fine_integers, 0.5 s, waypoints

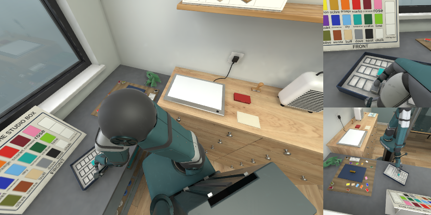R 192 436 40, -36 52 -78, 90 40 -15, 18, tips 15 23 124, 16 69 125, 6 44 70. Base. Camera 7 145 710, 54 -22 -81, -37 -93 0
19179,43588,3977,-14111,-20450,-3123,1835,1504,2273,12434,1563,6853,12502,610,4362,6997,0,0,0

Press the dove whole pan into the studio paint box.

19120,43614,2681,-14135,-20446,-3019,2095,1495,2295,12434,1423,7440,12564,611,4354,7327,1,1,0
